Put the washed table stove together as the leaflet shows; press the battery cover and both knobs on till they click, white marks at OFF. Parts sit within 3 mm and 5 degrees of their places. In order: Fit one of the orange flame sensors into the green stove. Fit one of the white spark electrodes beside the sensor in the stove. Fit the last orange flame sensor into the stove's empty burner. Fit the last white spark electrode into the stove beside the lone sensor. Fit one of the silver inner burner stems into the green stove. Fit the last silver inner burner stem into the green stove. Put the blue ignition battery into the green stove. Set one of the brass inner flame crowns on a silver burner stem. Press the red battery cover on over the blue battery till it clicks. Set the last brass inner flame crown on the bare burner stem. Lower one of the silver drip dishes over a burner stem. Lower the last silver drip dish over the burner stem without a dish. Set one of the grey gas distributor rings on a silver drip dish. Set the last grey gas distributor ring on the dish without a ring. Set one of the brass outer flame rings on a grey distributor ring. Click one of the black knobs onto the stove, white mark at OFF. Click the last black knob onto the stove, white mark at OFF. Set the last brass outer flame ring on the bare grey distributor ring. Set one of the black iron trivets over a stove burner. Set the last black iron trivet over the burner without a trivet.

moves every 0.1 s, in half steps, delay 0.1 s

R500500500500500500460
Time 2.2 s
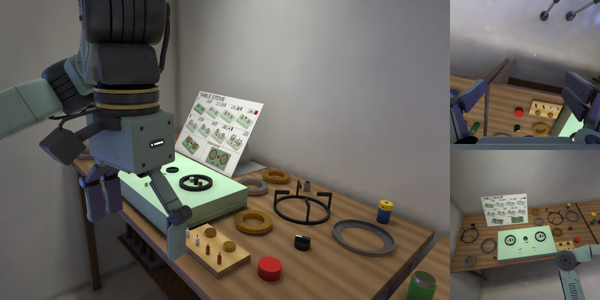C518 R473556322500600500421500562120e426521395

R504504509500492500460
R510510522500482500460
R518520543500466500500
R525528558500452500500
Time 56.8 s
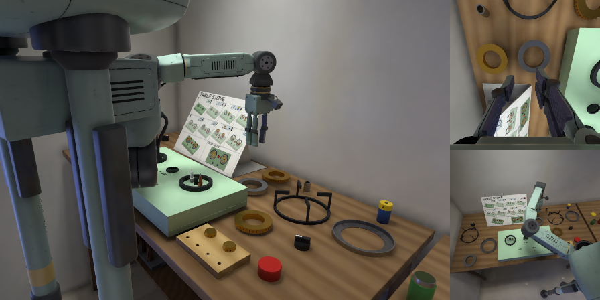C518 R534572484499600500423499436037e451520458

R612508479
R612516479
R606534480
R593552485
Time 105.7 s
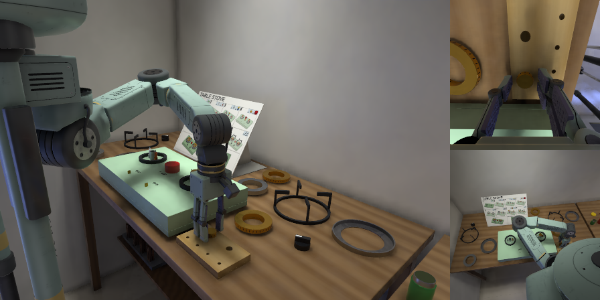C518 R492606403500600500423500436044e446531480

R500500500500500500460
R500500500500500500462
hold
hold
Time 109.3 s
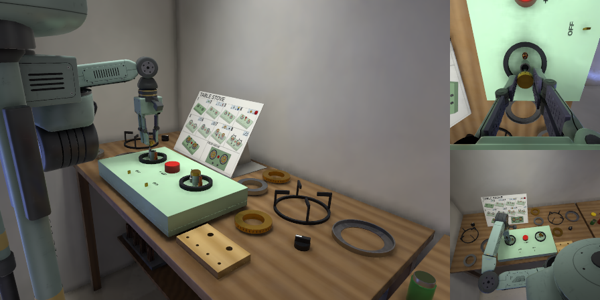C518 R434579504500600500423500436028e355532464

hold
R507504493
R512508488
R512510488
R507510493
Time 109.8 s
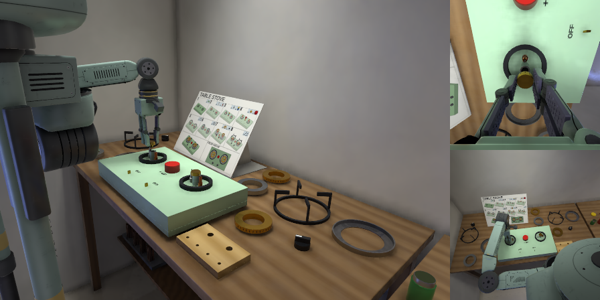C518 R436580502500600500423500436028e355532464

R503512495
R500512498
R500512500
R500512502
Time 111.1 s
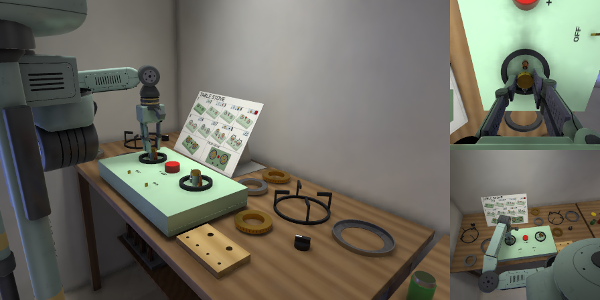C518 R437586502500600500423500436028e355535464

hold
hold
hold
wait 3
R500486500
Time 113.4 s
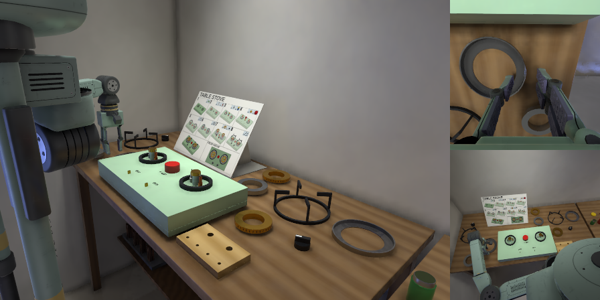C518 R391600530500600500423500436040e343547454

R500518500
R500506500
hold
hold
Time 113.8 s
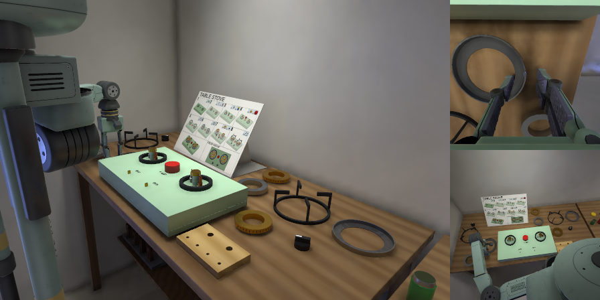C518 R391603530500600500423500436040e343548454

R502514500500500500477
R502528500
R500524500
R500512500
R500512500
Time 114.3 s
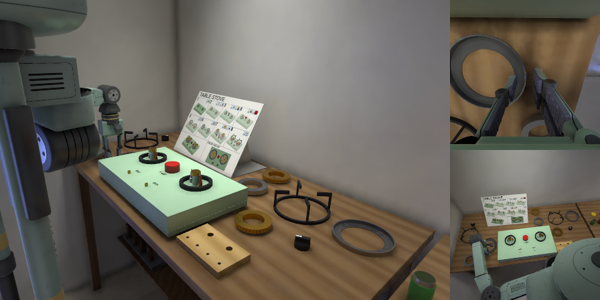C518 R391607530500600500423500436024e343550454

R500520500
R500518500
R500510500
hold
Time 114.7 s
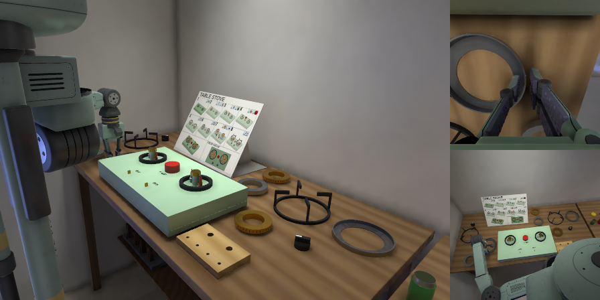C518 R391610530500600500423500436017e343551454

hold
R500500500500500500483
hold
hold
hold
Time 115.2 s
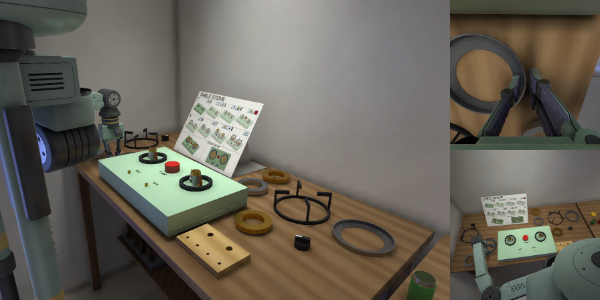C518 R391610530500600500423500436013e343551454

hold
hold
R500498500
R500484500
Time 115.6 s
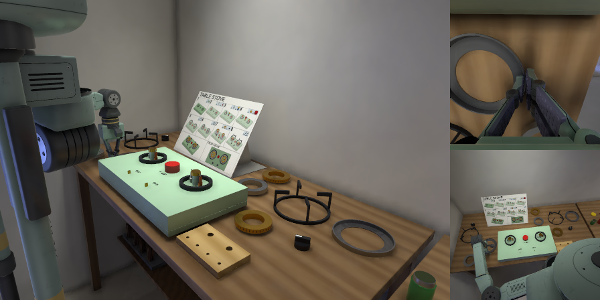C518 R391610530500600500423500436002e343551454

R500464500
R500440500
R502424498
R506406491
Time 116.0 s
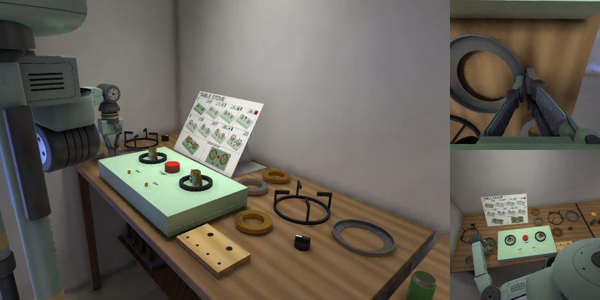C518 R391601530500600500423500436002e343546454

R515398481
R530400464
R541418448e501434482
R556444431e498438476
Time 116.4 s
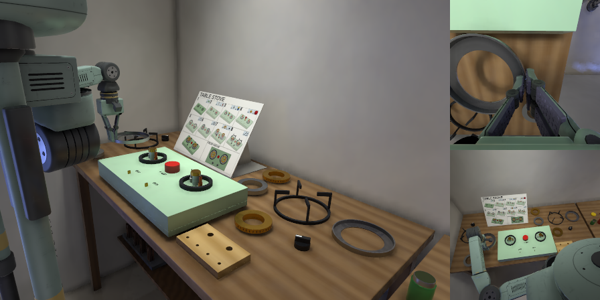C518 R394583526500600500423500436002e343537453

R564468419
R569492412
R571506410
R569514412
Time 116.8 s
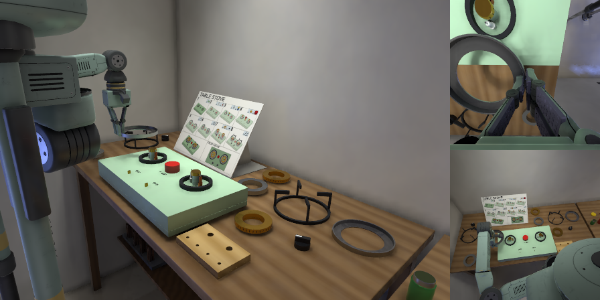C518 R407575510500600501423500436002e342528448

R562516419
R551518438
R540518452
R521514472
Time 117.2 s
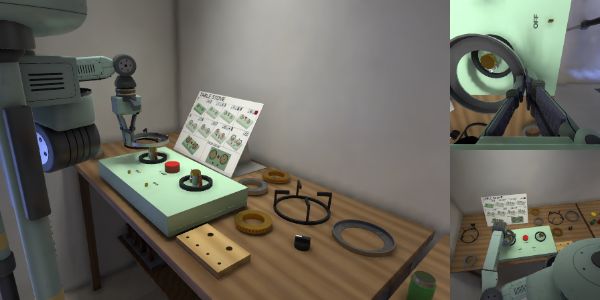C518 R421579492499600500423500436002e343527448

R510510486
R504506497
hold
hold
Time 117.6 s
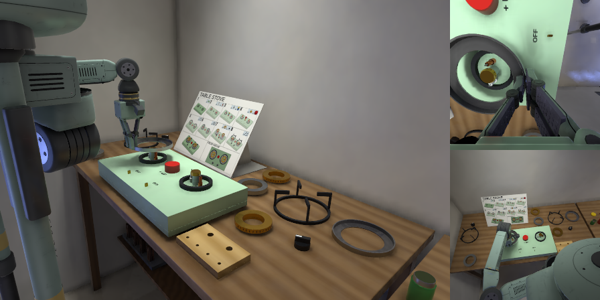C518 R423581490500600500423500436002e343528449

hold
R500512500502500500500
R500526500504500499500
R500534498
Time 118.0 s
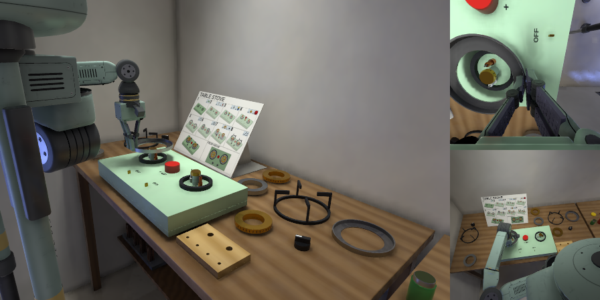C518 R423583490500600501423501436002e342529448

R500534500504500497500
R500528500
R500522500
R500518500
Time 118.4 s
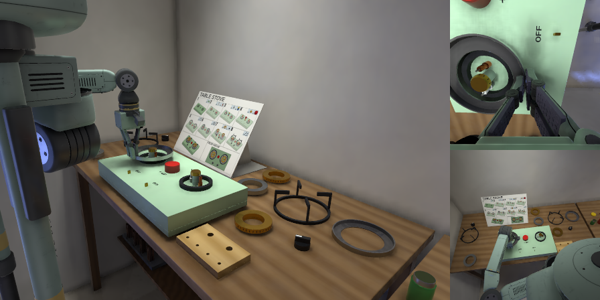C518 R423589490501600502423502436002e341532448

R500516500
R500514500
R500512500
R502510500
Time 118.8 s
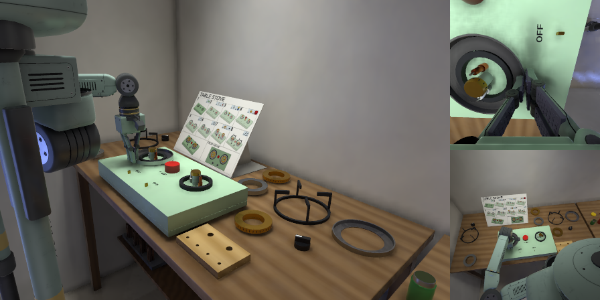C518 R423592490501600502423502436002e341533448

R500508500
R500504500
hold
hold
R500502500500500502510
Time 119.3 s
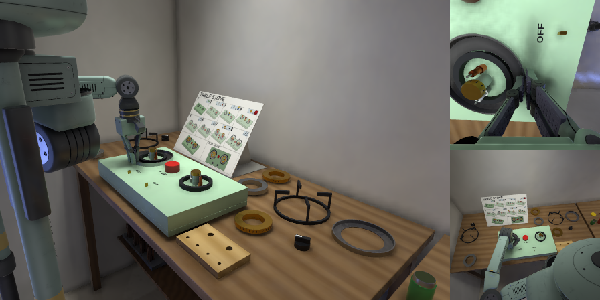C518 R423594490501600502423503436002e341534448

R500502500500500502507
hold
hold
hold
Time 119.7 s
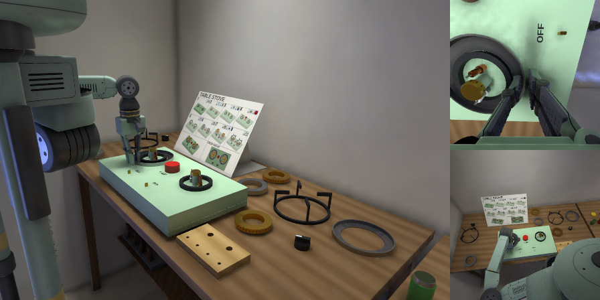C518 R423594490501600502423502436012e341534449

hold
R500484500
R504466497
R513448492
R527440483500498500500
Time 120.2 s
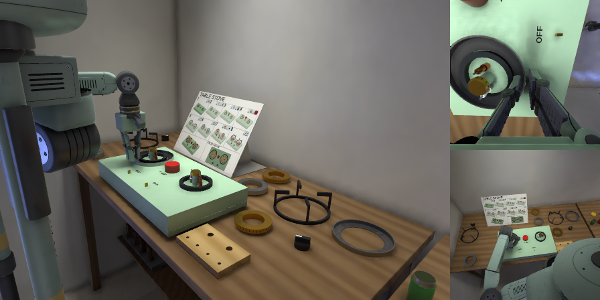C518 R423589489501600503423502436013e341532449

R553442468498496500500
R575458454498496500500
R589474445498496500500e557456546
R593488442500496500500e564458547
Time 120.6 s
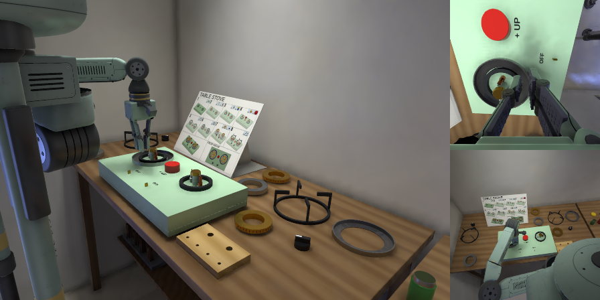C518 R436578482500600502425502434013e347524453

R595496442500496498500e570486560
R595502442498496498500e578502567
R595504442498496498500e587502565
R595504442e598512567
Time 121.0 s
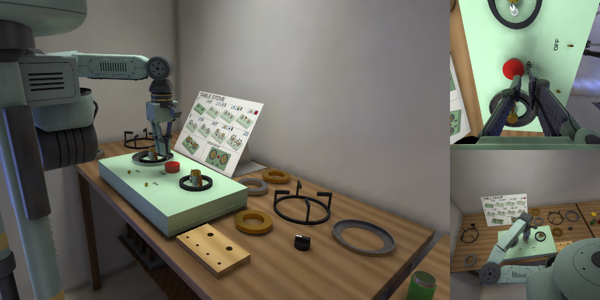C518 R455578469500600502427501432013e362520465

R595502442500496498500e602506558
R593504442e606496545
R593504442500496500500e614510544
R595502440500496500500e621510536
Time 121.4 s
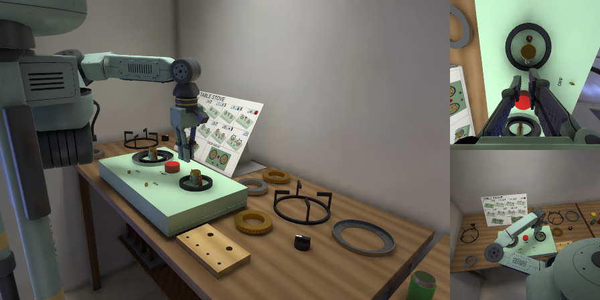C518 R475578457500600502429501430013e384519477

R595502442498496498500
R597502439498496498500
R597502439500496498500e624514509
R595504442500496498500e623524504
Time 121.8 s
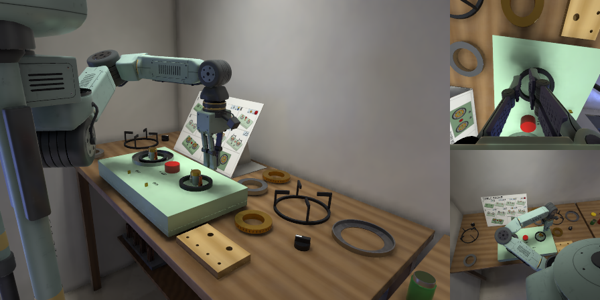C518 R498579443499600501431501427013e417520483

R593504444500496498500
R593502442500496498500
R593502440500496498500
R595502442500496498500
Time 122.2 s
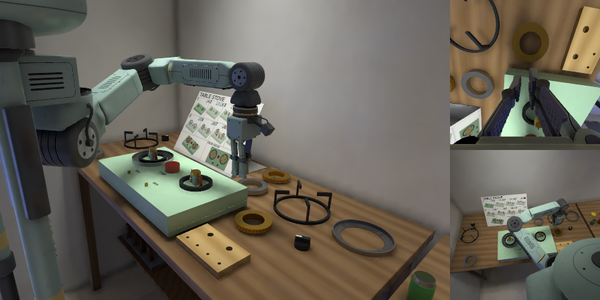C518 R517580431499600501434500425013e441521479

R595502444500496498500
R593502444500496498500
R595502442500496498500
R595502442500496498500
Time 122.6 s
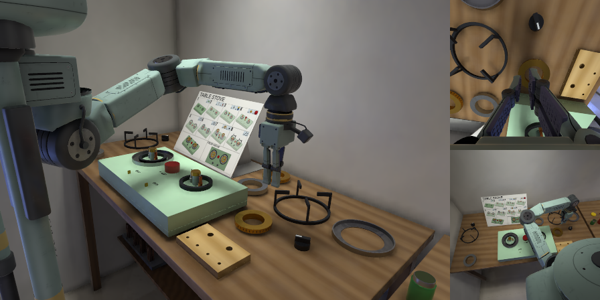C518 R537580418499600501436500423013e462521468

R593502444500496498500
R593504444500496498500
R595508444500496498500
R595514444500496498500
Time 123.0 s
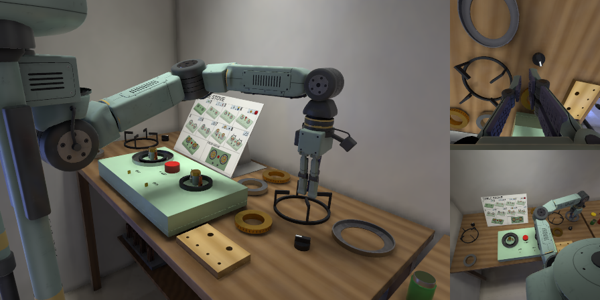C518 R557581406499600500438499421013e480524453

R590526447499496496500
R585542452499496496500
R568562461
R552576472502498498500
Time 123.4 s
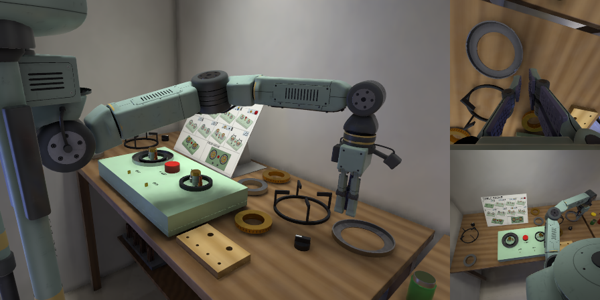C518 R574589395499600500440499420013e493531436

R530572486502496498500
R515558495
R505538503
R502522502
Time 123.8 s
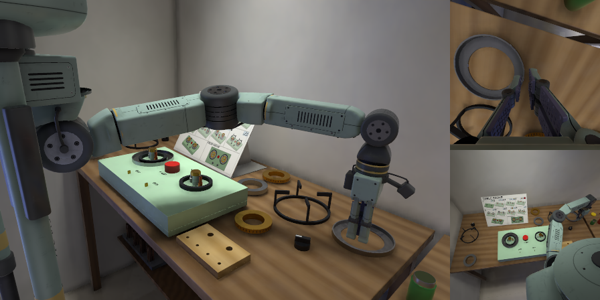C518 R578601393499600500442500419013e497537432

hold
hold
hold
R502516502498500500504
R502528502
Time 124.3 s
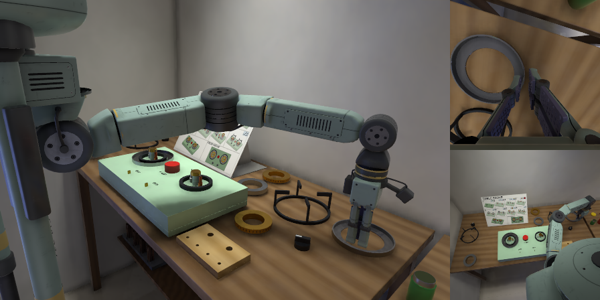C518 R578603393500600500442500419013e497539432

R502526502
R500510502
R500510500
R500518500
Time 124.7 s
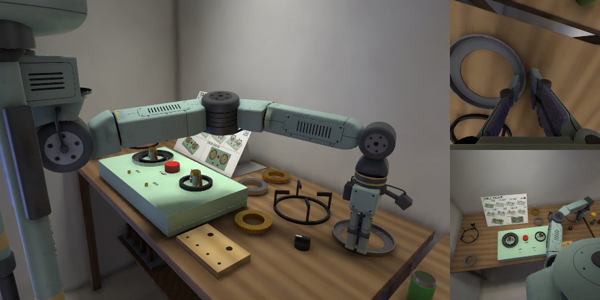C518 R578607393500600500442499419017e497541432

R500520500
R500512500
hold
hold
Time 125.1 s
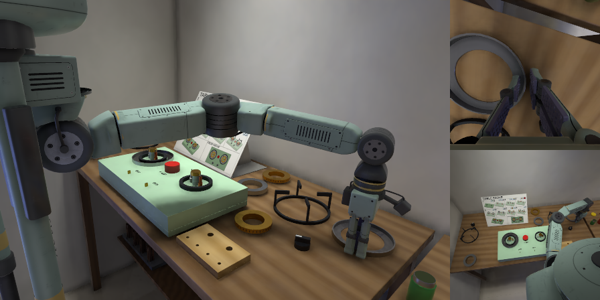C518 R578610393500600500442499419017e497542432

R500500500500500500483
hold
hold
hold
hold
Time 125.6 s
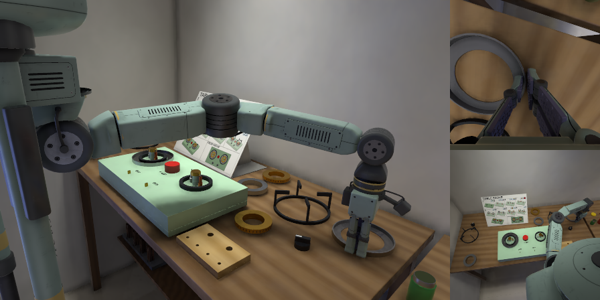C518 R578610393500600500442499419004e497542432

hold
R500498500
R500484500500498500500
R498466500500496500500
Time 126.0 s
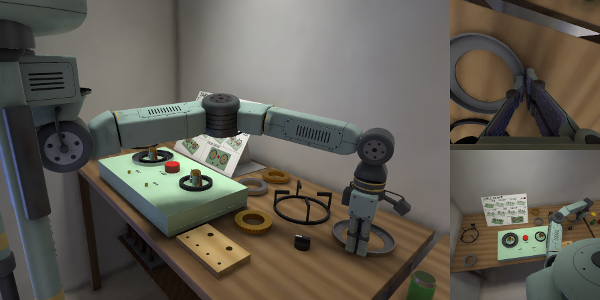C518 R578610393500600500442499419002e497542432

R493444503500494500500
R483430507502492500500
R464416515502488500500
R443418521500488500500
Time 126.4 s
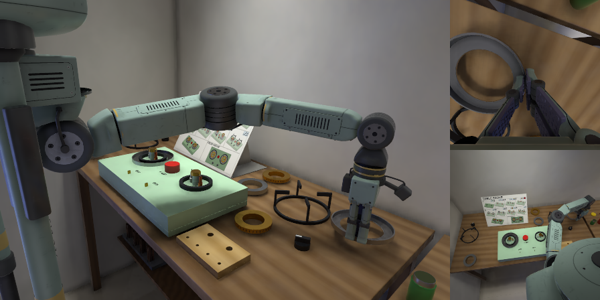C518 R577600394500600500445500416002e495536434

R422432531498486500500
R409450535498486502500
R401470537500486502500
R397482539500486502500
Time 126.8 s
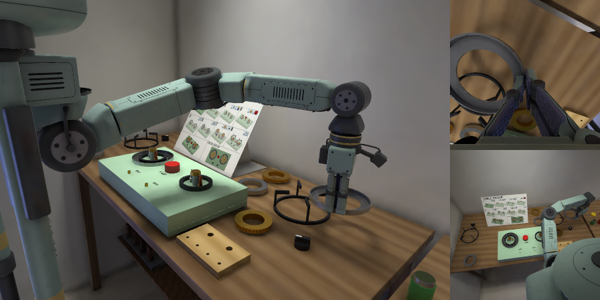C518 R562585400501600500454500411002e485526448

R394488540500486502500
R396490540499486504500
R396492540499486504500e423510567
R397492539498488502500e421520566
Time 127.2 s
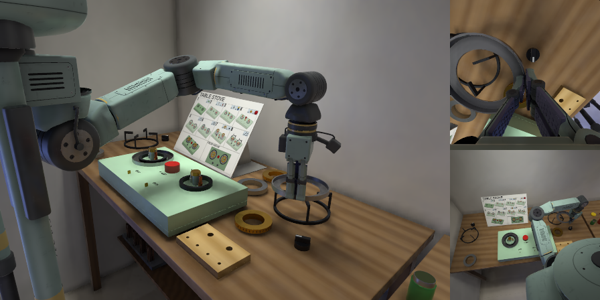C518 R540582408501600500463500407002e468520463

R396494542500488502500e413508557
R394492540500486502500
R395492538500486502500
R397492539500486502500
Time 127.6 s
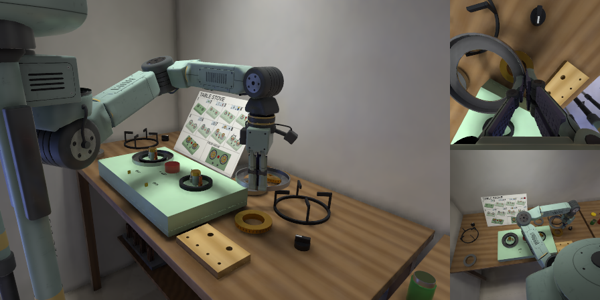C518 R518581416501600500472500404002e449521476

R396494540500486502500
R396494540498486502500
R397494539498486502500
R407498536500488502500
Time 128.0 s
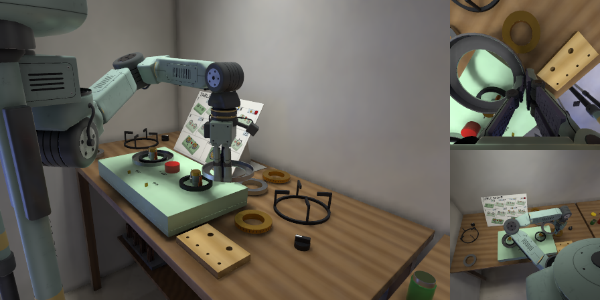C518 R496579424501600500482500402002e426520482

R424504528500490502500
R441506523500492502500
R466508514
R485508507500498502500
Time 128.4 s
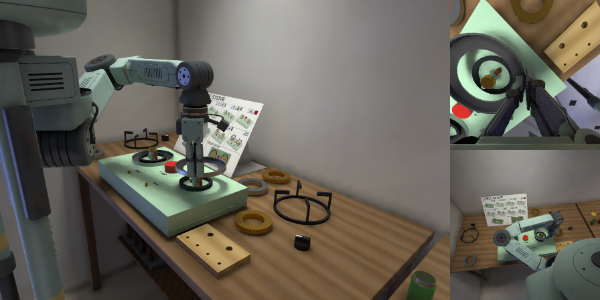C518 R480579431501600500490500401002e406522483

R496504501
hold
hold
R498526500504500499500
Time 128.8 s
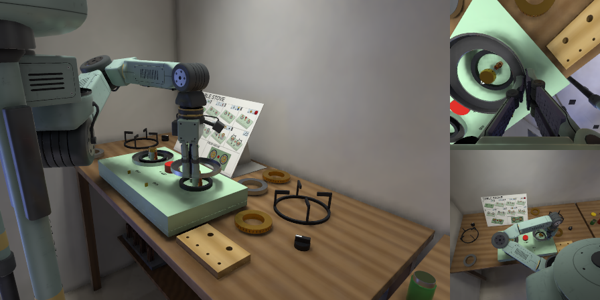C518 R478580431500600500491500400002e404523483

R496550501506500497500e503520506
R498548500
R500530500
R500518500
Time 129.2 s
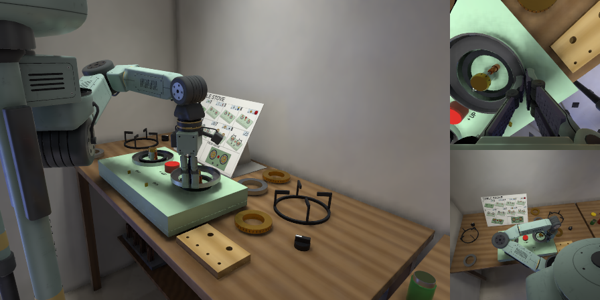C518 R478589432501600502491502400002e405526484

R500514500
R500514500
R500514500
R500510500
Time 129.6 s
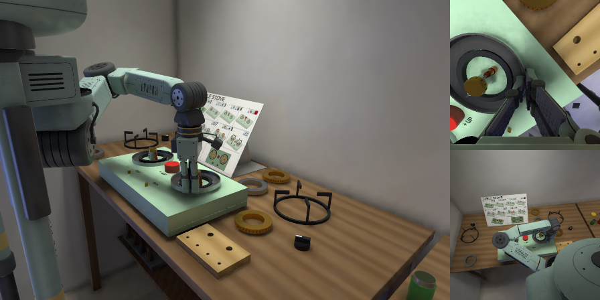C518 R478592432501600502491502400002e405528485

R500508500
hold
hold
hold
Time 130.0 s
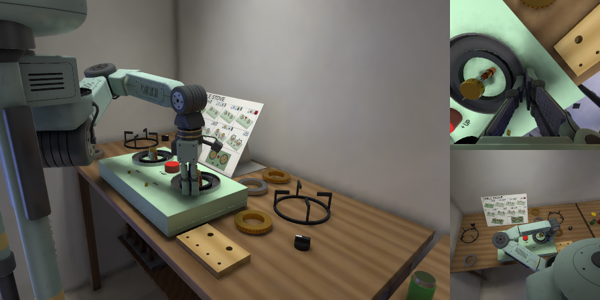C518 R478594431501600502491502400002e405528485

R500500500502500500510
R500500500502500500507
hold
hold
R500492500
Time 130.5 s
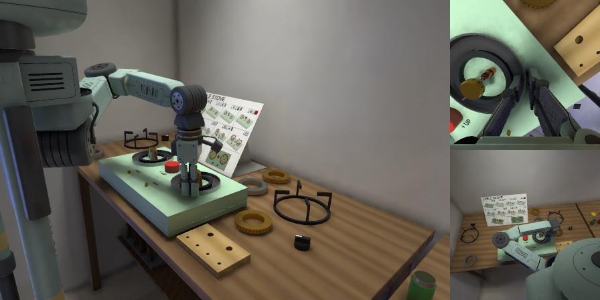C518 R478594431501600503491503400013e406528485

R500476500
R500462500
R500456500
R500464500
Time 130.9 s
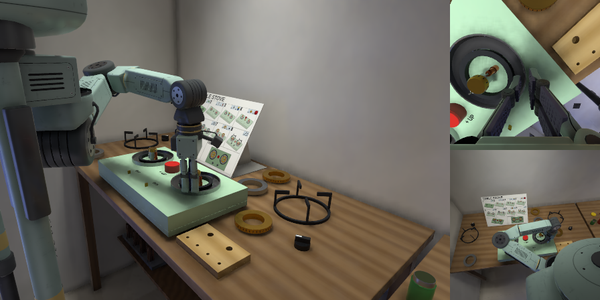C518 R478589431501600503491503400013e405526484

R500482500
hold
hold
R505488507498500500540
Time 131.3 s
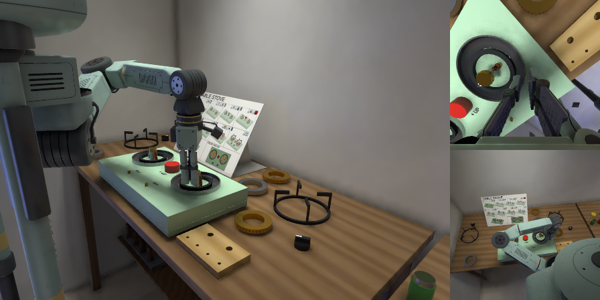C518 R478584431501600503491503400013e404524484

R515476515498500500540
R533474533500500500540
R550482548500500502540
R567494565500500500540
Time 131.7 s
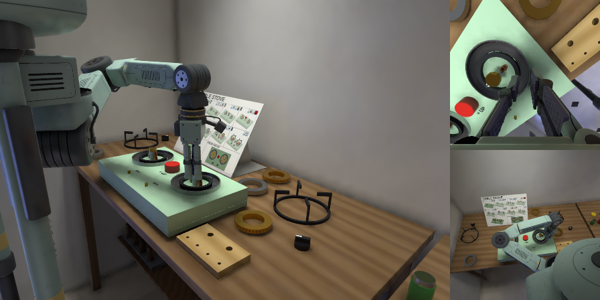C518 R482580436501600502491502400028e407523484

R577502573500500500540
R582508580500500500540
R580512579500500500540
R580516579500500498540
